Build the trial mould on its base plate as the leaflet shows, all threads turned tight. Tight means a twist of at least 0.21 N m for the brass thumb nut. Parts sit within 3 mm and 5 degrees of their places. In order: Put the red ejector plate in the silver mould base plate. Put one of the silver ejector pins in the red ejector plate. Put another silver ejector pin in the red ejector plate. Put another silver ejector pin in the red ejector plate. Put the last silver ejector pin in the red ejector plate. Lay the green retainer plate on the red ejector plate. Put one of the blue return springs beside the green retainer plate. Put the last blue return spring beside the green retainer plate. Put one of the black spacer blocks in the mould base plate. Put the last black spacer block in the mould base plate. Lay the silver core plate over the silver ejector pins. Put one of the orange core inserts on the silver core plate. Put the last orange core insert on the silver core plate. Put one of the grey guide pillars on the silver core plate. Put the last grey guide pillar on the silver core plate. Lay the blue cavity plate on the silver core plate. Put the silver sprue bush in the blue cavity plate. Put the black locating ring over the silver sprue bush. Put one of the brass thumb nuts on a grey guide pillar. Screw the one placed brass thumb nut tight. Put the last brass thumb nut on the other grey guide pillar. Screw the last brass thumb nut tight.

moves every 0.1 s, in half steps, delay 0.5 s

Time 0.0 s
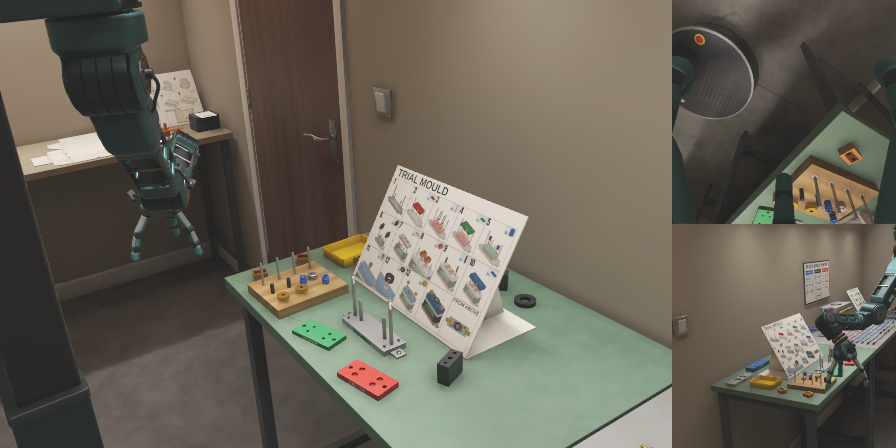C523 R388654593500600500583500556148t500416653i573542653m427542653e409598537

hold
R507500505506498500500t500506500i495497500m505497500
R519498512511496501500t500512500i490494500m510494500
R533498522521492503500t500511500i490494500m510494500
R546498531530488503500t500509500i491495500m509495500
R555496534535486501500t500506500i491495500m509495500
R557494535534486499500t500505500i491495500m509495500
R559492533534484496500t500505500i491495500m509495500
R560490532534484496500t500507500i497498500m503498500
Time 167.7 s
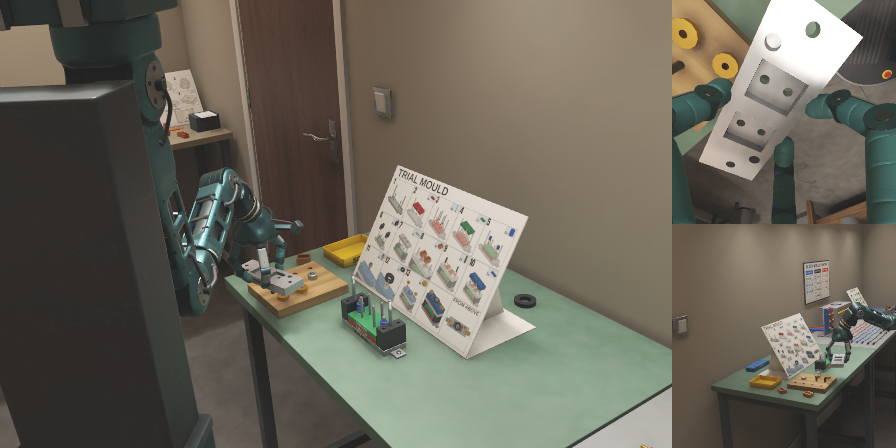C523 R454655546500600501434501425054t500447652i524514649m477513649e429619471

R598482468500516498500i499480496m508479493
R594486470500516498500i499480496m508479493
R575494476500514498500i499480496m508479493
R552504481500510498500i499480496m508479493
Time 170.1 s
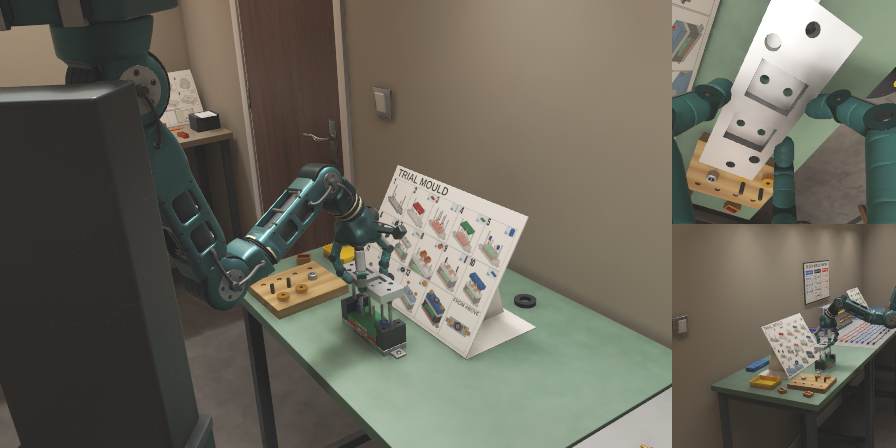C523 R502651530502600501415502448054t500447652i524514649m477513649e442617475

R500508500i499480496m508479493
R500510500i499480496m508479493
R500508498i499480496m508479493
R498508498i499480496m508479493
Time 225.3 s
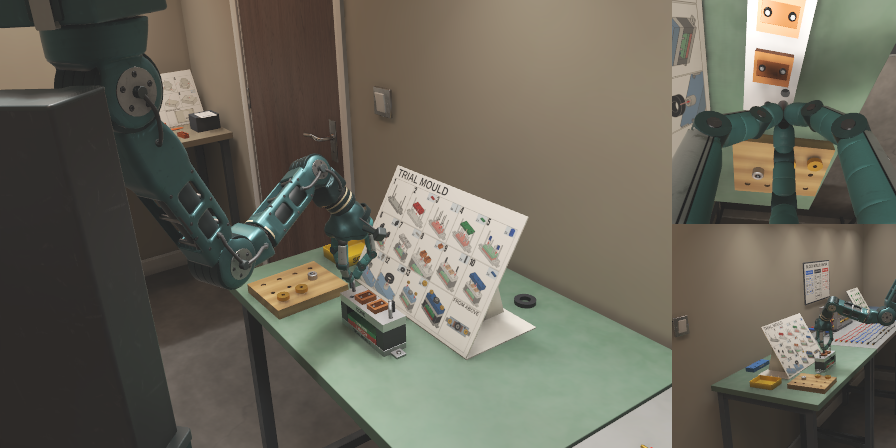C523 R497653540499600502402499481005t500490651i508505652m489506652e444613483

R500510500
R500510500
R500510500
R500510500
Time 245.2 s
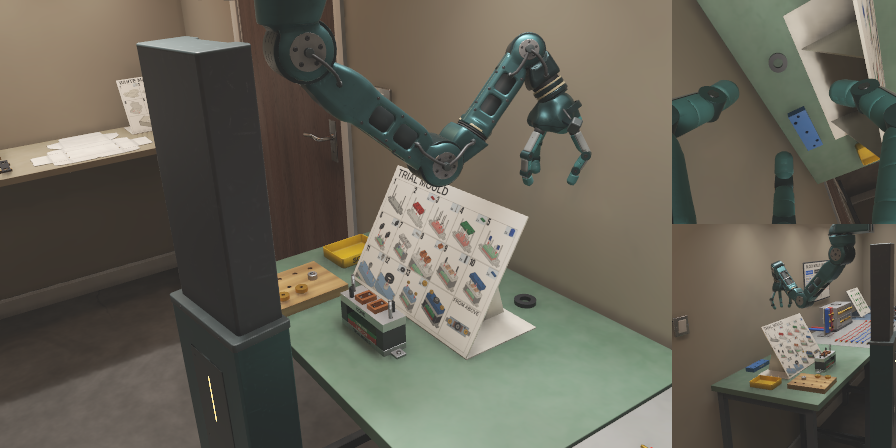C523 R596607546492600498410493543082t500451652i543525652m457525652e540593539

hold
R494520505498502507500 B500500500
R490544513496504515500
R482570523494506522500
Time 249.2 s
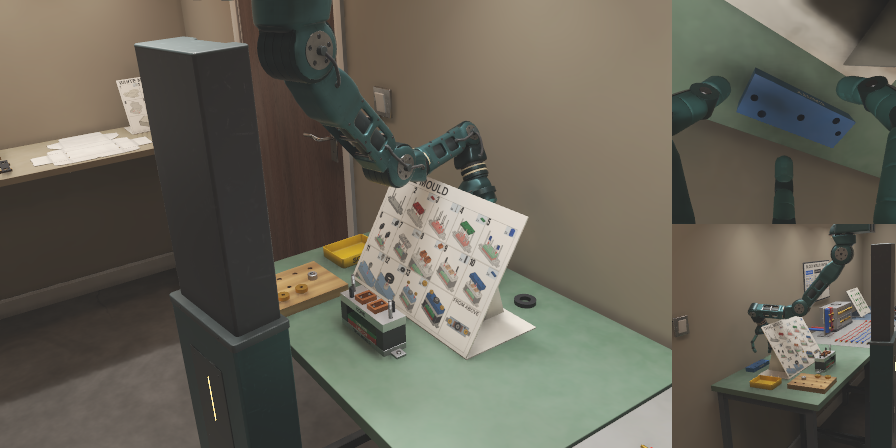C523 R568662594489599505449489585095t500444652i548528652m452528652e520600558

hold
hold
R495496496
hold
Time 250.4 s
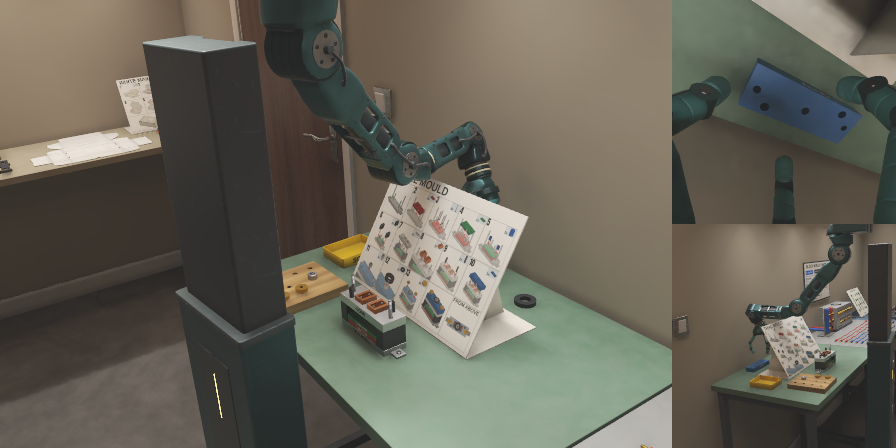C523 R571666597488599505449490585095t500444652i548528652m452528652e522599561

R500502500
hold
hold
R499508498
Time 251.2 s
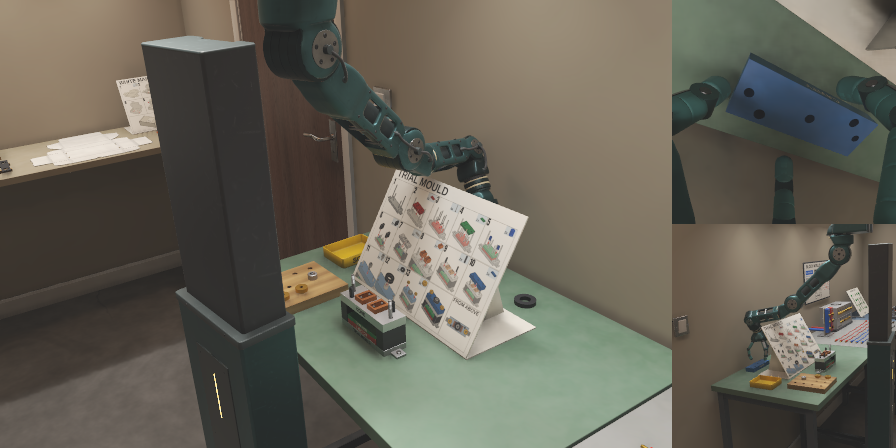C523 R571672599489599505449489585095t500444652i548528652m452528652e525594566

R497520500
R500514500
R500508500
hold
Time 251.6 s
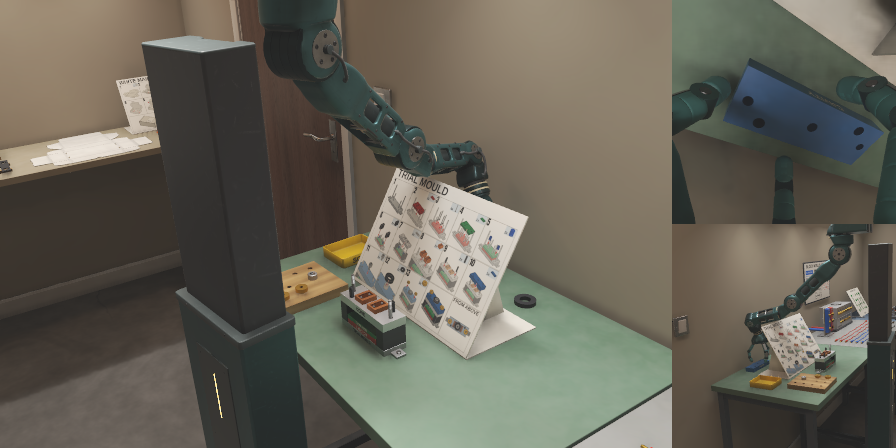C523 R571677599489599505449489585095t500444652i548528652m452528652e527593567

hold
Rt500504500i497498500m503498500
Rt500506500i495497500m505497500
hold
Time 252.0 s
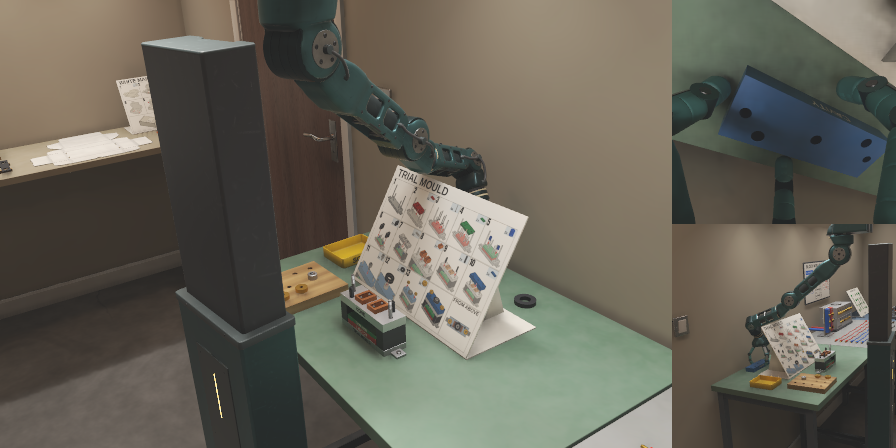C523 R571680599489599506449489585095t500444652i548528652m452528652e528589569

Rt500505500i496497500m504497500
Rt500500501i496497500m504497500
Rt500499500i496498500m504498500
Rt500499500i496498500m504498500
Ri496498500m504498500
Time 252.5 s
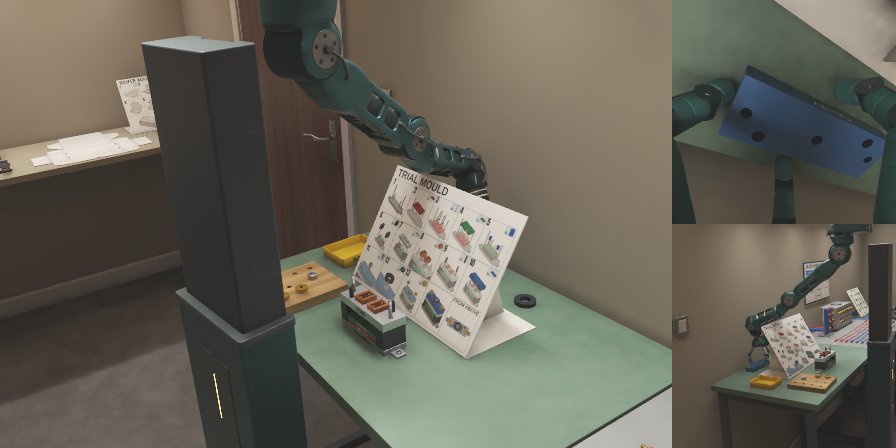C523 R571680599489599505449489585086t500448652i544525652m456526652e528589569

Ri496498500m504498500
Ri496498500m499500500
Ri496498500m499500500
Ri496498500
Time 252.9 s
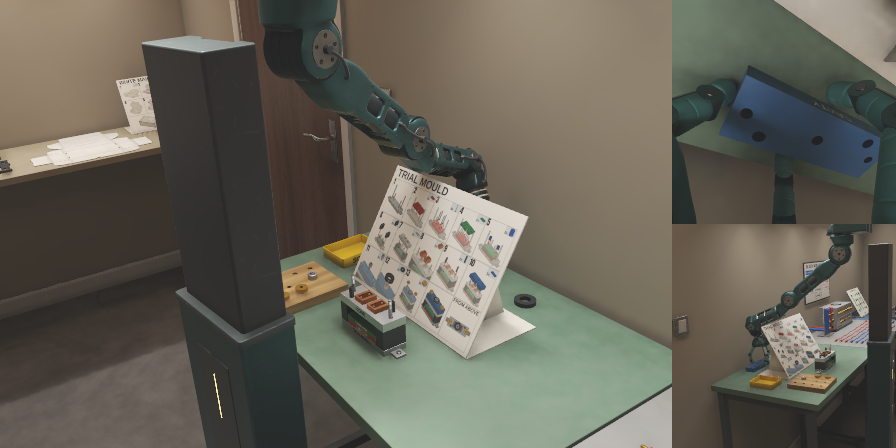C523 R571680599489599505449489585079t500448652i539523652m460523652e528589569

Ri496498500
Ri496498500
Ri496498500
Ri496498500
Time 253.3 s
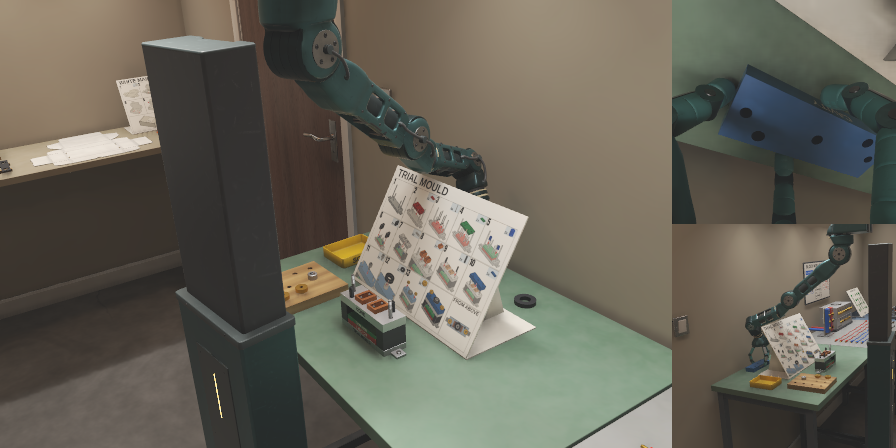C523 R571680599489599505449489585075t500448652i534520652m460523652e528589569

Rt500505499i494497498m506496499
Rt500518497i480488492m522487494
Rt500530493i468481483m535480486
Rt500532492i464479479m538478483
Rt500528492i464479478m538478482
R500494500t500523493i463479478
R500488500i463479478m538479482
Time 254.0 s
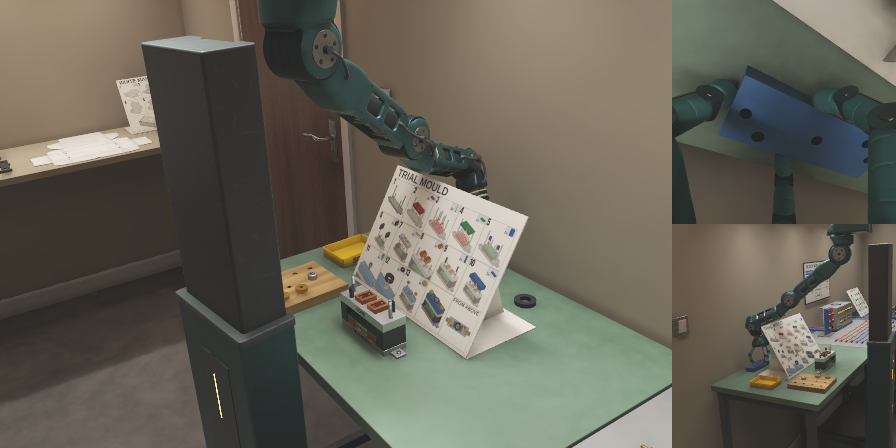C523 R571680599489599505449489585069t500450652i530517652m462522652e528589569

R500482500i463480478m539479482
R501476502i463480478m539479482
R500478500500498500500i463480478m539480482
R500480500t500521494i462481477m540480481
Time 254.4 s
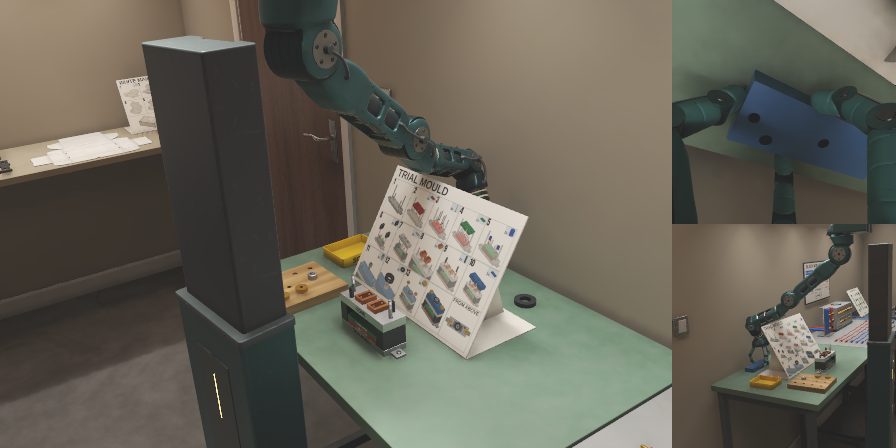C523 R571680599488599505449489585062t500458651i529517652m463521652e528590568

Ri462481477m540480481
Ri462481477m540481481
Ri462482477m540481481
Ri462482477m540482481
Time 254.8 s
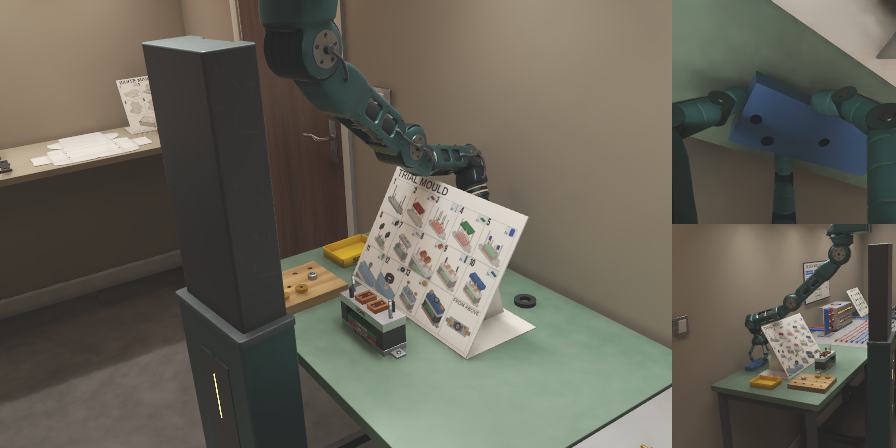C523 R571676599489599505448490585062t500459651i529517652m463521652e526593566

R500496500i461482477m541482481
Ri461482477m541482481
R498484501503500500500i461483477m541483481
R498462504506496501500i461483477m541483481
R495440506508488497500i461483477m542483481
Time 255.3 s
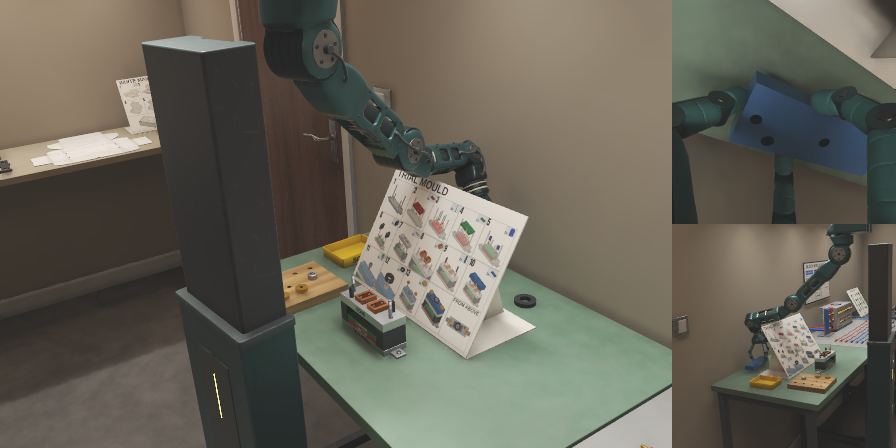C523 R571675599489599504448491585062t500459651i529517652m463521652e525594566

R490424513512480493500t500520495i460483477m542483481
R484412515516474491500i460483477m542483481
R483404518516472488500i460483477m542484481
R483402520518472487500t500519495i460484477m542484481
R484402522518470487500i460484477m543484480
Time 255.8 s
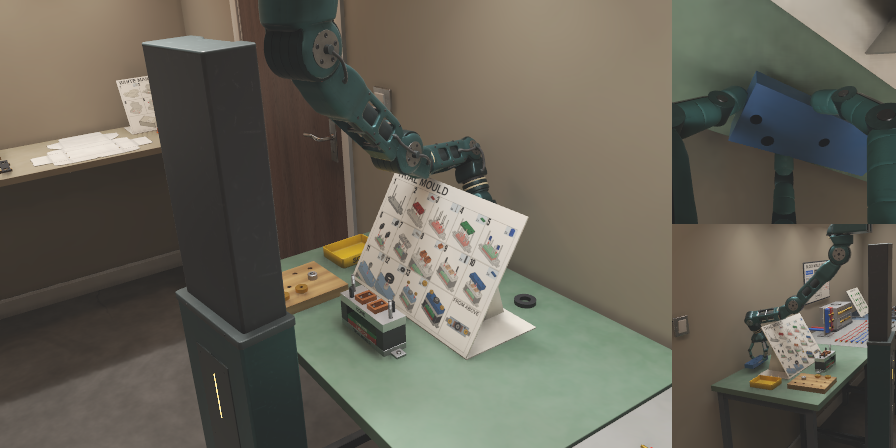C523 R571670600489599506446489584062t500459651i529517652m463521652e522599563

R483404520516470485500i460484477m543484480
R484404519515470484500i460484477m543484480
R484402519515470484500i460484477m543484480
R483402520515472484500t500518495i460485477m543484479
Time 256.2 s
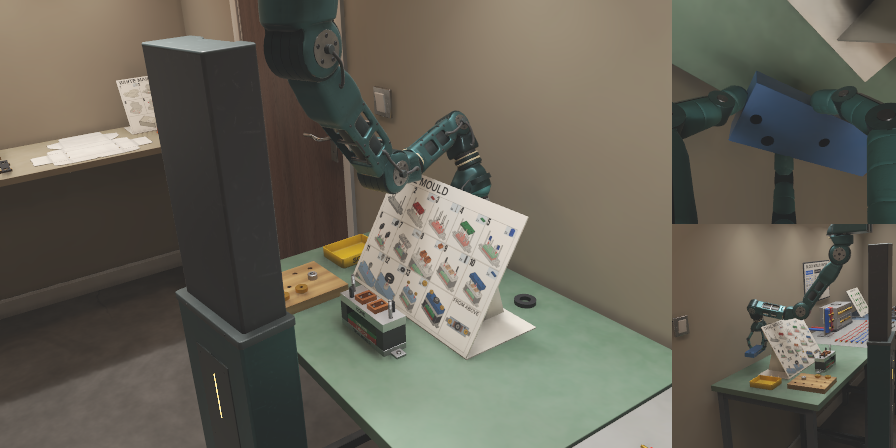C523 R567649604497599516428487568062t500459651i529517652m463521652e515605558

R483406520514472485500i460485478m543485480
R483412520511470484500i460485478m544485480
R484420522508470484500t500517496i460485478m544485480
R484432522505470486500i460486478m544485479
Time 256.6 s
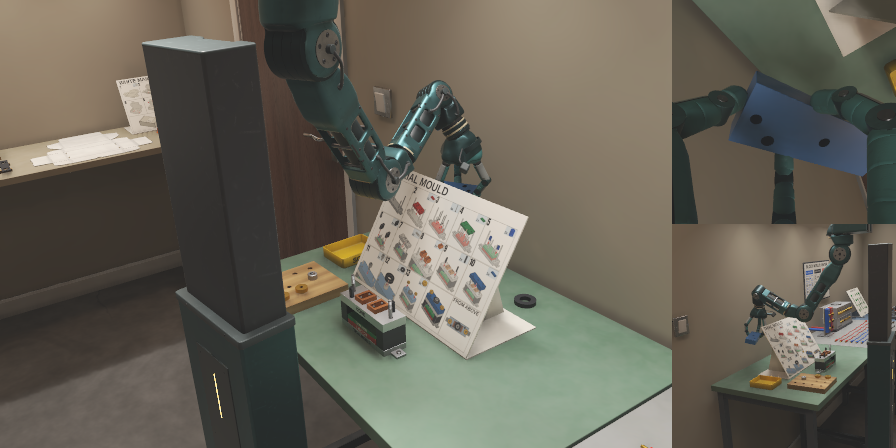C523 R564631608503597525415490551062t500459651i529517652m463521652e512606558

R484446522500470490500i461486478m544485479
R483462520497470492500i461486479m544485479
R484474519496474495500i460486478m544485479
R489484516497482500500t500516496i460486478m544486479
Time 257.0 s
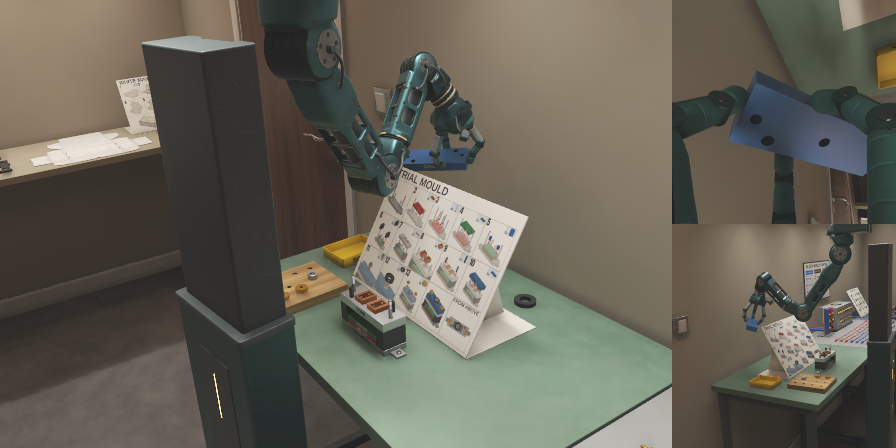C523 R560612613509594534405498530062t500459651i529517652m463521652e512604562

R494490509497490500500i460486478m545486479
R497494502i460487478m545486478
R499498498501498502500i460487478m545486479
Rt500515496i460487478m544487479
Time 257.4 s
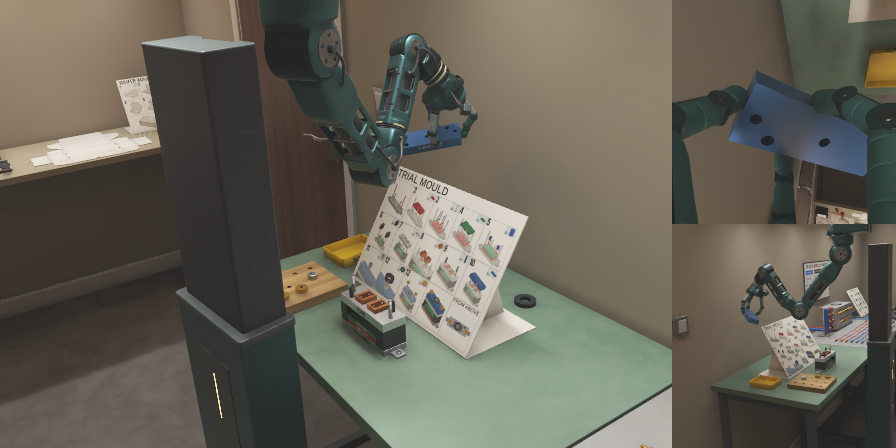C523 R557602618509593535401507508062t500459651i529517652m463521652e512601566

Ri460487479m544487480
Ri460487478m545487479 B498500499
R499496498500500503500t500514497i460488478m545487479 B492500495
Ri460488478m545487479 B483500487
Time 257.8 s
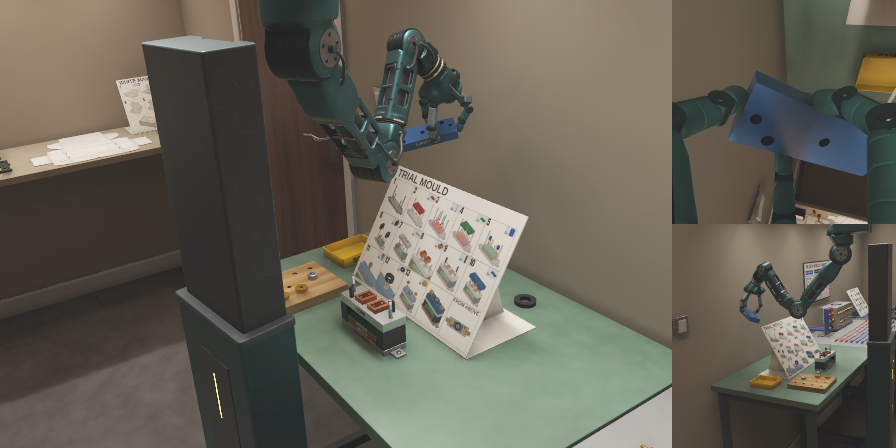C523 R556600620508594534400508501062t500459651i529517652m463521652e513601567

Ri460488478m545488479 B473501478
Ri460488479m545488480 B463501471
R494492489i460488479m545488480 B455501466
Rt500513497i460488479m545488479 B448502460
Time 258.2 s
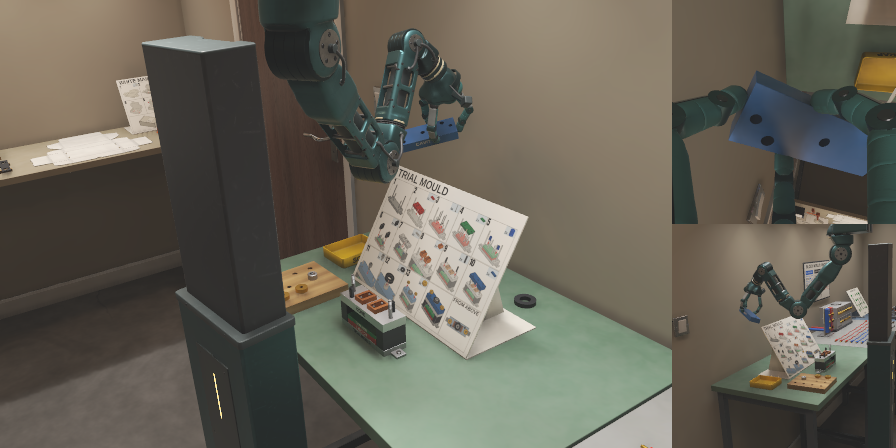C523 R556601619507594534400507501062t500459651i529517652m463521652e512600566

Ri459488478m545488479 B441503453
Ri460489478m545489479 B436503451
Ri460489478m545489479 B434503451
R494494497i460489478m545489479 B433503449
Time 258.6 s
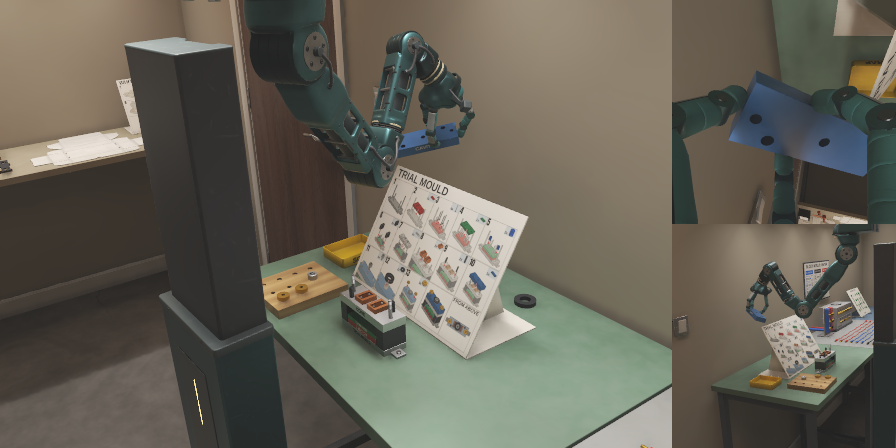C523 R552601602509594533401507509062t500458651i529517652m463521652e505600553

Ri459489479m545489480 B432503448
Ri459490479m545489480 B434503449
Ri459490479m545489480 B437503452
Rt500512497i459490478m545489479 B442503456
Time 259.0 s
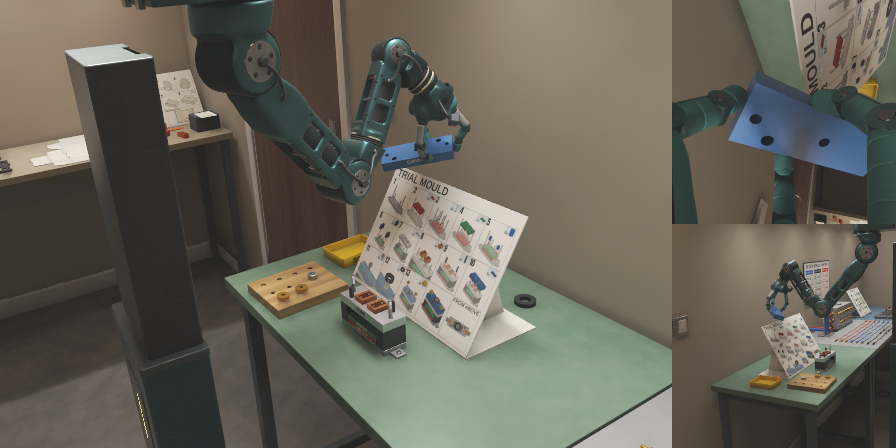C523 R545601577513594532403507522062t500458651i529517652m463521652e489600532

Ri459490478m545488479 B448502461
Ri459490479m544489480 B455502467
Ri459491478m544489480 B463501472
Ri459491479m544488480 B473501479
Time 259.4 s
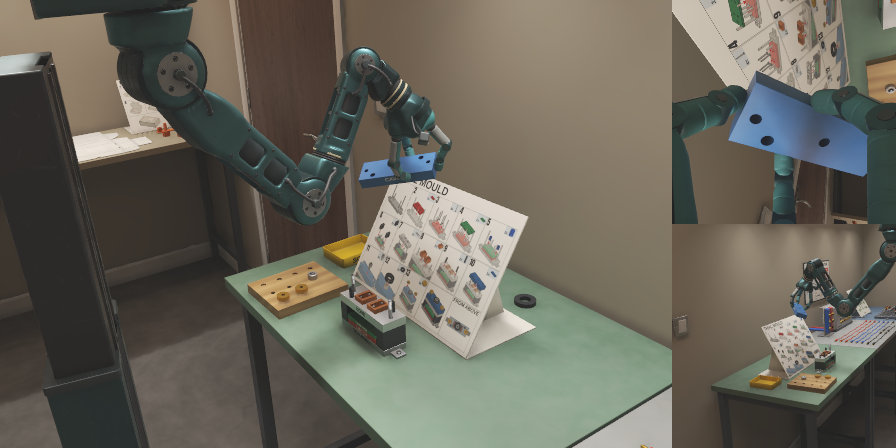C523 R530600547518594529407507537062t500458651i529517652m463521652e469600512

Ri458491478m545488479 B483501487
R505500504i458491478m545488479 B492501494
Rt500512498i458491478m544488480
Ri458491478m544489480
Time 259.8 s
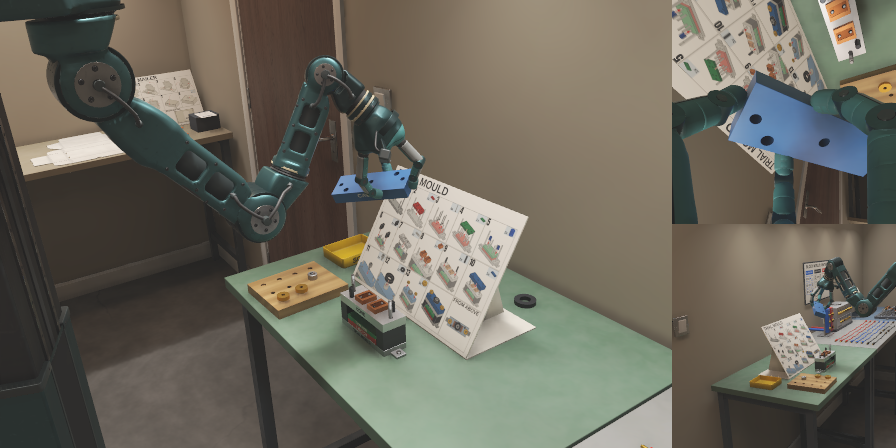C523 R516600527522594527412507547062t500458651i529517652m463521652e452600500

Ri458491478m544488480
Ri458491478m544488480
Ri458491478m544488480
Ri458491478m544488480
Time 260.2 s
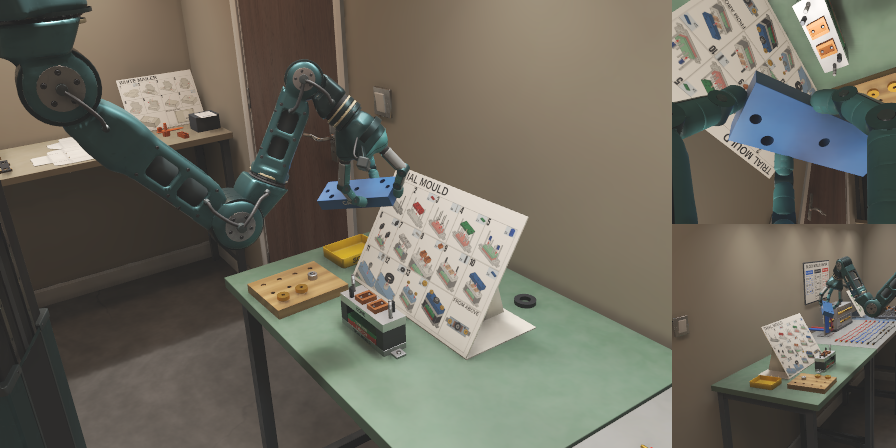C523 R511600522523594526414507550062t500458651i529517652m463521652e448600498

Ri458491478m544488480
Ri458491478m544488480
Ri458491478m544488480
R498498499i458491478m544488480 B500500500
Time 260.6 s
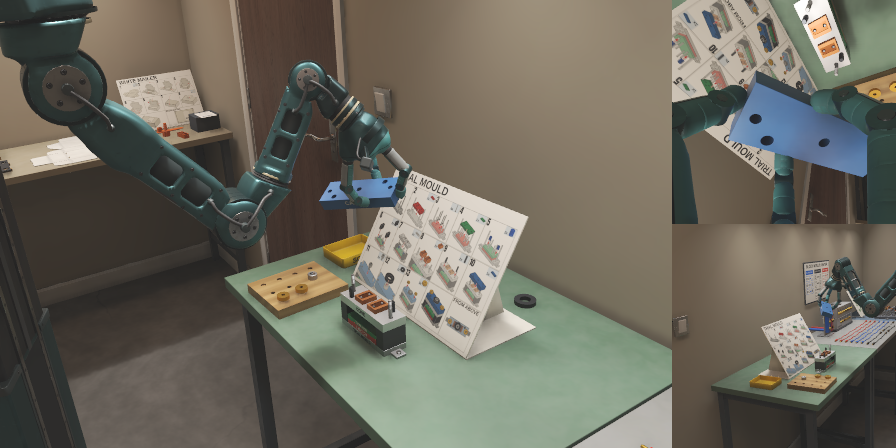C523 R512601522522594526414507550062t500458652i529517652m463521652e449600498

R496512498499504506500i458491478m544488480
R498532499499510513500i458491478m544488480
R500556500498518519500i458491478m544488480
R501574503497524523500i458491478m544488480
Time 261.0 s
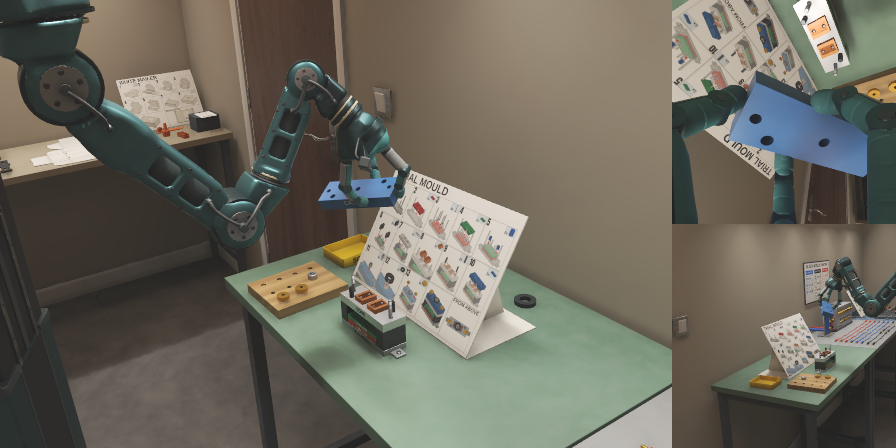C523 R512601522522594526414507550062t500458652i529517652m463521652e449600497

R499582502496526524500i458491478m544489480
R499582502496526524500i458491478m544489480
R498582499493528525500i458491478m543489481
R498582499491528525500i458491478m543489481
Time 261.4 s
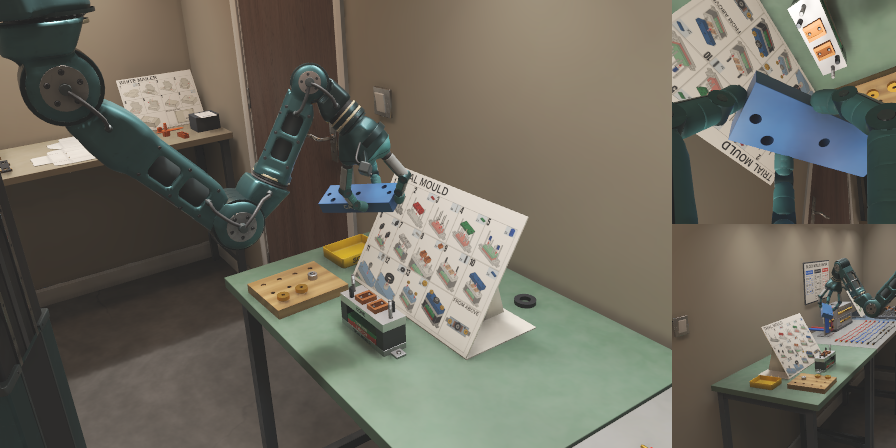C523 R512608522517596523418501557062t500458652i529517652m463521652e448601497

R499580502490526522500i458491478m543489481
R501576503491524520500i458491478m543489481
R500566500493518517500i458491478m543489481
R500554500495512511500i458491478m543489481
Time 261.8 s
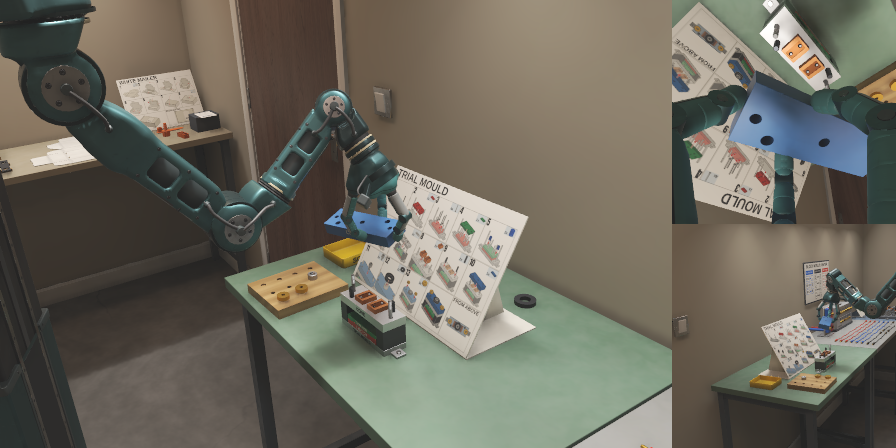C523 R512627522503599517432490572062t500458652i529517652m463521652e447601498

R498534499499508506500i458491478m543489481
R498516499i458491478m543489481
Ri458491478m543489481
Ri458491478m543489481
